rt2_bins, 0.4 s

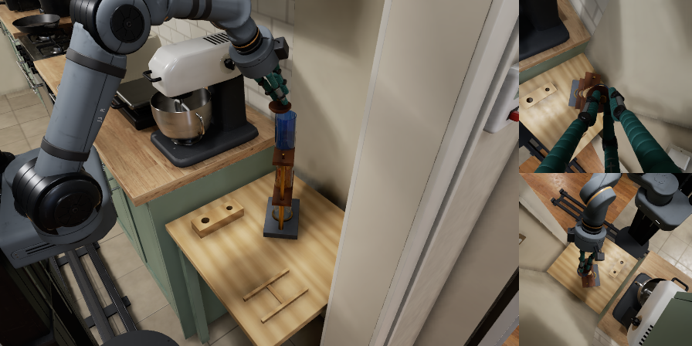R 620 42 462, 53 20 -83, 77 31 56, 21. Base. Camera 184 -699 890, 35 70 -62, 89 -46 -1

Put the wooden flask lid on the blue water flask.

0 141 128 119 128 132 126 230 128 128 128
